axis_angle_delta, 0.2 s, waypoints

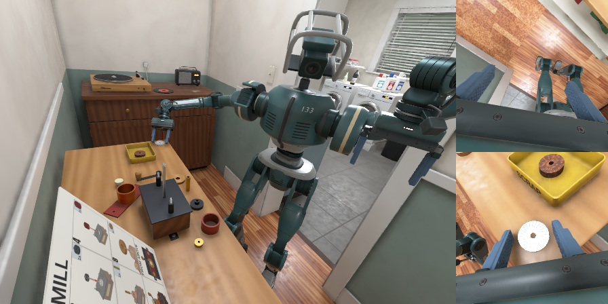R 273 -581 23, 60 44 -67, 59 -81 -1, 61. L 357 312 316, 0 0 -100, 0 -100 0, 110. Base. Camera 912 220 529, -76 -45 -47, -56 82 13

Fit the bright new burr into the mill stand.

right position: 0.0 0.0 -0.5; gripper: 2.3
left position: 0.0 0.0 0.0
base: 0.0 0.0 0.0
